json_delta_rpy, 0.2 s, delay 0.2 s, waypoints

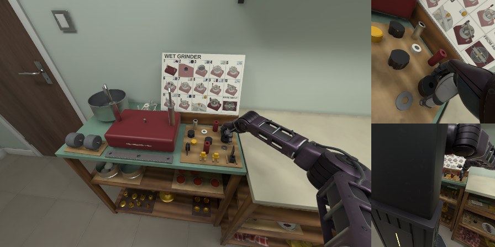R 629 -228 848, 0 0 -100, 98 20 0, 59, tips 13 3 105, 18 75 106, 3 75 105, -10 76 102, -23 77 91. Base. Head -2 40. Camera 137 -6 1358, 77 -3 -64, -4 -100 0

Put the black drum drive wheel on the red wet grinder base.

{"arm": {"position": {"x": 0.0, "y": 0.0, "z": -3.9}, "rotation": {"roll": -0.3, "pitch": -0.3, "yaw": 0.3}, "grip": 0.67, "thumb": {"thumb_x": 0.1, "thumb_y": 4.9, "thumb_z": 0.0}, "index": {"index_x": 0.0, "index_y": -5.0, "index_z": 0.0}, "middle": {"middle_x": 0.0, "middle_y": -5.9, "middle_z": 0.0}, "ring": {"ring_x": 0.0, "ring_y": -6.1, "ring_z": 0.0}, "little": {"little_x": 0.1, "little_y": -6.0, "little_z": 0.6}}}
